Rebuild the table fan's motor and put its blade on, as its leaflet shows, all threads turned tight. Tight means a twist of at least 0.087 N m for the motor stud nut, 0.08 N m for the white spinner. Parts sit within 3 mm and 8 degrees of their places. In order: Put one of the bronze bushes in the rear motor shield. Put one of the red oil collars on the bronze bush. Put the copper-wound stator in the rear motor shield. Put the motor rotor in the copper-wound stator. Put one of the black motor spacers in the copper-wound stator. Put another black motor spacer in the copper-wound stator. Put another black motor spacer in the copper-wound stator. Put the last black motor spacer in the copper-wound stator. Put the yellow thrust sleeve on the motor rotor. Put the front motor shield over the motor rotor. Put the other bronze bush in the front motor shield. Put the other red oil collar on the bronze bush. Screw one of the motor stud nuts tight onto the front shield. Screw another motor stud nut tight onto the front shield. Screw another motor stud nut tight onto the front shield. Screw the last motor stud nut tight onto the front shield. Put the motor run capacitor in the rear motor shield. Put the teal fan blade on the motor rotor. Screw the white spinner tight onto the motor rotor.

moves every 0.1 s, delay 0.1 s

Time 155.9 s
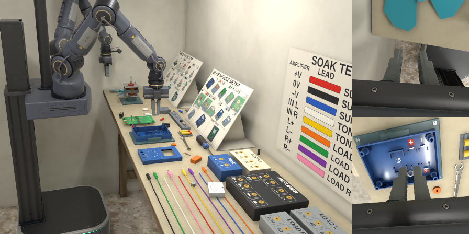C519 R482633642500600500598500518009e435519614 L400631809502600501537500407023e362507787

R487492551
R487492551e509499519
R487491550e510500519
R487491551
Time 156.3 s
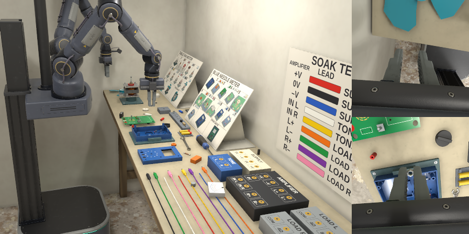C519 R477630664500600500598500518009e437517623 L400631809502600501537500407023e362507787

R487491551
R487491552501501500500
R487491550
R487492549
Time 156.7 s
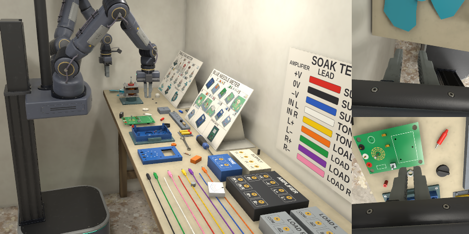C519 R471626687500600500599500517009e441517634 L400631809502600501537500407023e362507787

R487492550
R488491550
R488491551
R487491550
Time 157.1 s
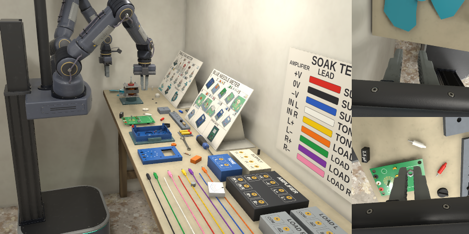C519 R465623709500600500599500517009e445518648 L400631809502600501537500407023e362507787

R487491549
R487491549e504511535
R488492549
R487492550
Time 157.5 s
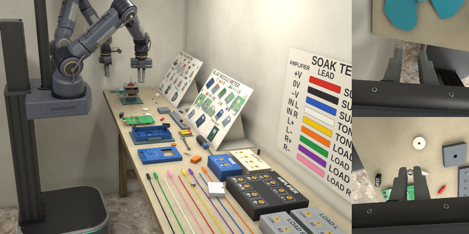C519 R459619731500600500599500517009e446521664 L400631809502600501537500407023e362507787

R487491551
R487491550
R488491549500501500500
R488492549
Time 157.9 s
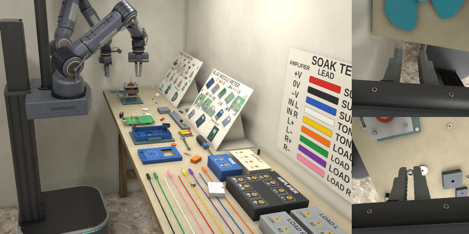C519 R453616753500600500599500517009e444527681 L400632809502600501537500407023e362507787

R488496548
R488501544
R491514532
R495525520
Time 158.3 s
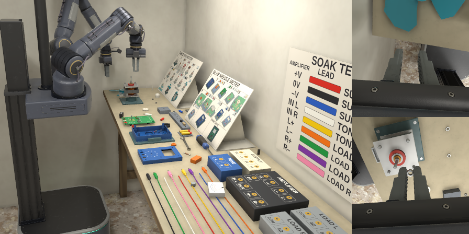C519 R447614774500600499599500516009e437535699 L400632809502600501537500407023e362507787

R498527508
R499522501
R500513498
R500504499
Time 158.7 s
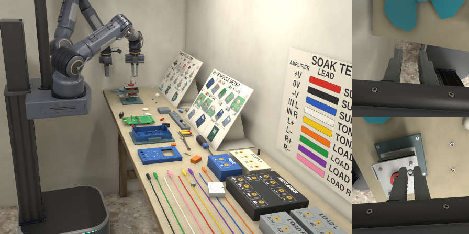C519 R446625780500600499599500516009e436543706 L400632809502600501537500407023e362507787

hold
hold
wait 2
R499499498
R500499497e504502497
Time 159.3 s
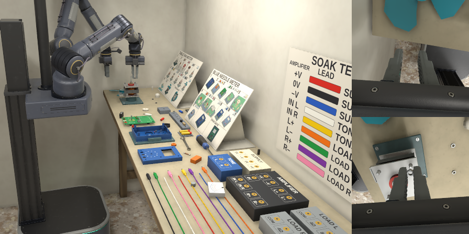C519 R446626780500600500599500516009e436544706 L400632809502600501537500407023e362507787

R500499497
hold
hold
hold
R499507499
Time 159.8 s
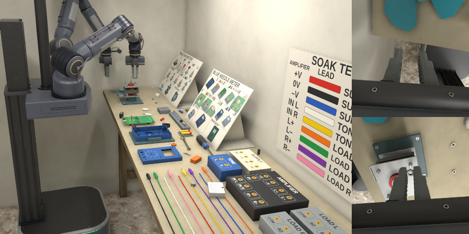C519 R446626780500600500599500516009e437544705 L400632809502600501537500407023e362507787

R499515498
R500515498
R500510499
R500506499
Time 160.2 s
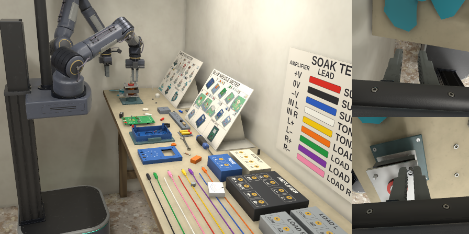C519 R446631780500600500599500516009e438546706 L400632809502600501537500407023e362507787

R499503498
R499501498
hold
hold
R499500499500521500500
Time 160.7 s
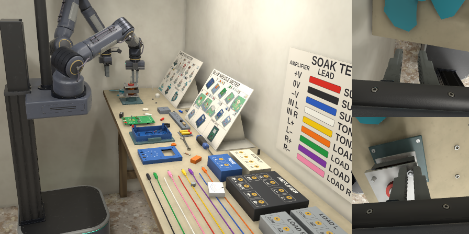C519 R446633780500600500599500516009e438547706 L400632809502600501537500407023e362507787

R499500499500542500500
R499500499500549500500
R499500499501549500500
R499500499501550500500
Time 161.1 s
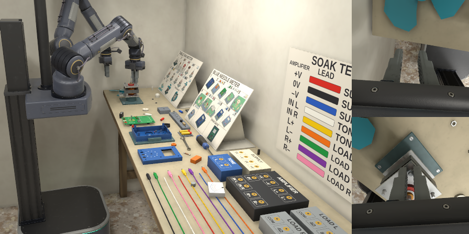C519 R446633780500600500591500459009e436545707 L400632809502600501537500407023e362507787

R499500499500550500500
R499500499500549500500e493498504
R499500499500551500500
R499500499500550500500
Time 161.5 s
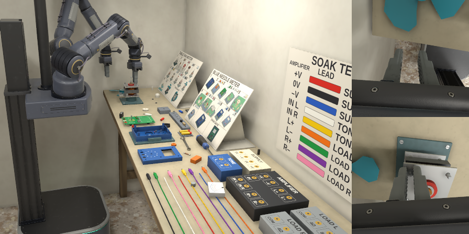C519 R446633780500600500539500408009e432542709 L400632809502600501537500407023e362507787

R499500499500551500500
R499500499500549500500
R499500499500550500500
R499500499501550500500
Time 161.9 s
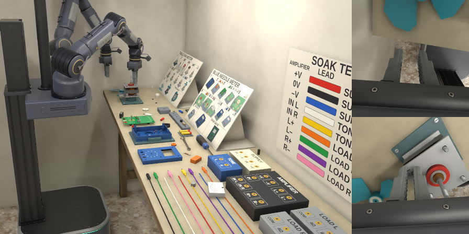C519 R446633780500600500464500407009e428541711 L400632809502600501537500407023e362507787

R499499499501549500500
R499499499500549500500e492499505
R499499499500549500500
R499499499500550500500
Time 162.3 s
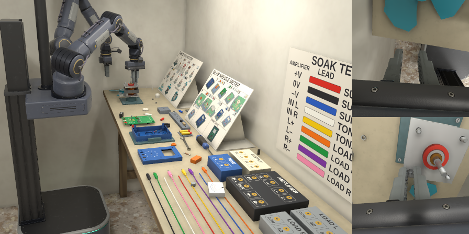C519 R446633780500600500410500456009e423539713 L400631809502600501537500407023e362507787

R499499499500547500510
R499499499500529500507
hold
R499499499500501500500
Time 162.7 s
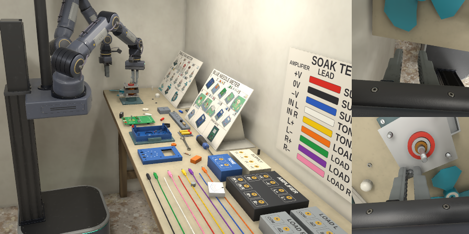C519 R446633780500600500400500508014e419538715 L400632809502600501537500407023e362507787

hold
hold
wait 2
R499499498500478500500
R499499498500455500500
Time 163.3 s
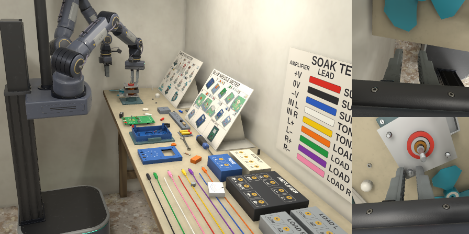C519 R446633780500600500400500504016e419538715 L400632809502600501537500407023e362507787

R500499499500447499500
R500499499501447499500
R500499499500446500500e515505493
R500499499500447500500
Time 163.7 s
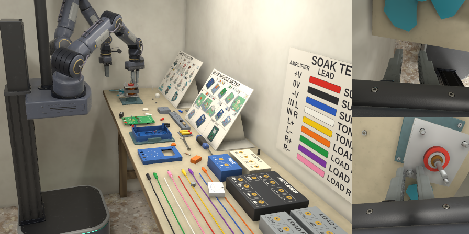C519 R446633779501600500426501432016e423539713 L400632809502600501537500407023e362507787

R500500499500446500500
R499499498500446500500
R499499499500448500500
R499499499500448500500
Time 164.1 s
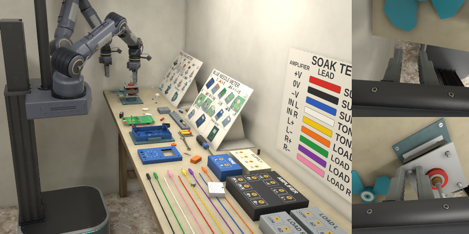C519 R446633779500600500498500400016e429541710 L400632809502600501537500407023e362507787

R499500499500447500500
R500500498500447500500
R499499499500447500500
R499499499500447500500e511509496
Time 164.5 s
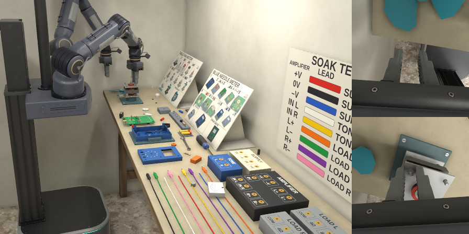C519 R446633779500600500571500429016e433543708 L400632809502600501537500407023e362507787

R499499499500447500500
R500499498500447499500
R499499499500447499500
R499499499500447500500
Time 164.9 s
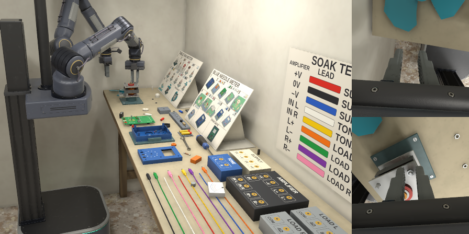C519 R446633779500600500600500503016e437546706 L400632809502600501537500407023e362507787

R500499499500448500500
R500500498500448500500
R500500498500446500500e508510497
R499499499500446500500
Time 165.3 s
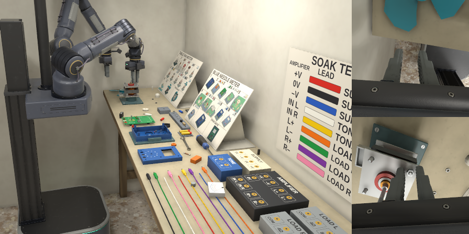C519 R446633779500600500568500574016e440548705 L400632809502600501537500407023e362507787

R499499499500447500500
R499499499500447499500
R499499499500446499500
R499499498500451500500e507510497
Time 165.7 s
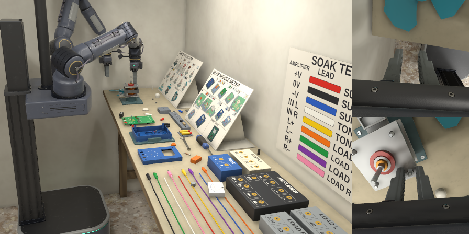C519 R446633780500600500494500600016e442551704 L400632809502600501537500407023e362507787

R500499498500469500500
R500499499500489500500
hold
R499500499500500500484
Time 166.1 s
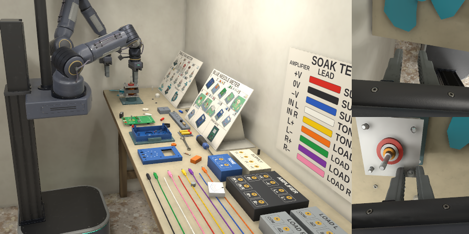C519 R446633780500600500457500590016e444554703 L400632809502600501537500407023e362507787

hold
hold
hold
hold
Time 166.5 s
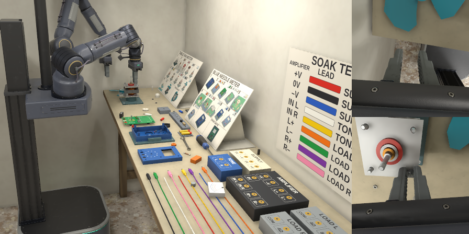C519 R446633780500600500457501590009e444554704 L400632809502600501537500407023e362507787

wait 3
R499499499501522500500
R499499499501545500500
R499499499500552500500
R499499499500553500500
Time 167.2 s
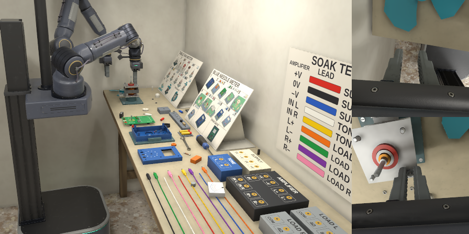C519 R446633780500600500488500599009e443552704 L400632809502600501537500407023e362507787

R499499498500553500500
R499499498500553500500
R499499498500552500500e496496502
R499499498500553500500
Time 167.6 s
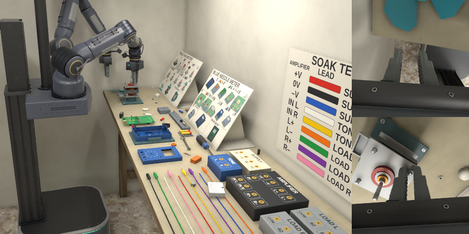C519 R446633780500600500564500577009e440549705 L400632809502600501537500407023e362507787

R499499499500553500500
R499499499500553500500
R499499499501552500500
R499499498500552500500
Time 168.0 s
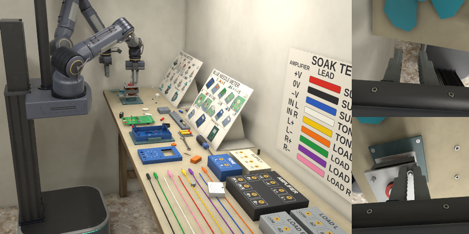C519 R446633780500600500600500507009e438546706 L400632809502600501537500407023e362507787

R499499498500554500500
R499499498500553500500e494497503
R499499499500553500500
R499499499500554500500
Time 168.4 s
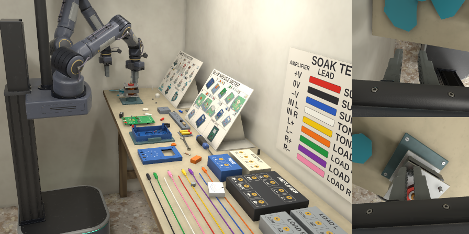C519 R446633780500600500575500434009e434544708 L400632809502600501537500407023e362507787

R499499499501554500500
R499499499501552500500
R499499499500552500500
R499499499500553500500
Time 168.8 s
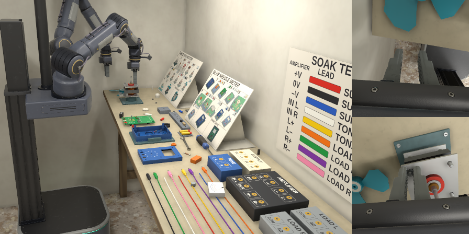C519 R446633780500600500505500400009e430541710 L400632809502600501537500407023e362507787

R499499499501553500500
R499499499501554500500
R499499499500553500500
R499499499500553500500e492499504
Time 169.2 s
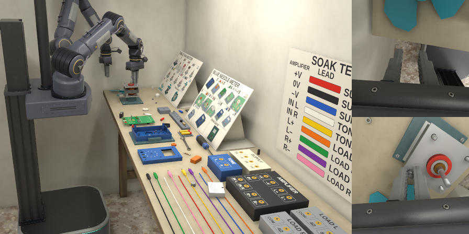C519 R446633780500600500431500427009e425539712 L400632809502600501537500407023e362507787

R499499499500553500500
R499499499500549500510
R499499499500530500507
R499499499500511500500
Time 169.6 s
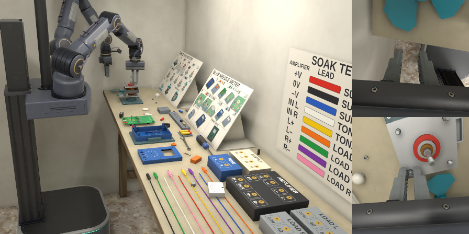C519 R446633780500600500400500497009e421539714 L400632809502600501537500407023e362507787

hold
hold
hold
hold
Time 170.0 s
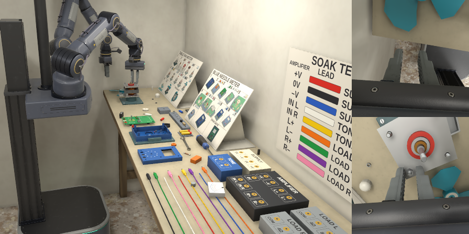C519 R446633780500600500400500507016e420539715 L400632809502600501537500407023e362507787

hold
R499499498500478499500
R499499498500455499500
R500499499500446500500
R500499499500447501500
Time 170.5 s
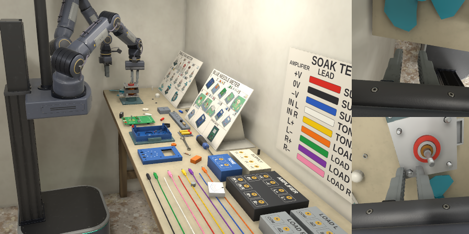C519 R446633779501600500403501474016e421539714 L400632809502600501537500407023e362507787

R500499499500447500500
R499499499500446500500
R499499499500447500500
R500499498500447500500e514506493
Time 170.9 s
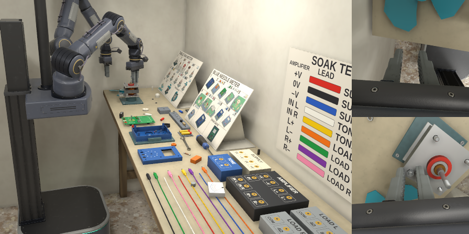C519 R446633780500600500452500412016e426540712 L400632809502600501537500407023e362507787

R499499498500447500500
R500499499500447500500
R499500499500446500500
R499500499500447500500
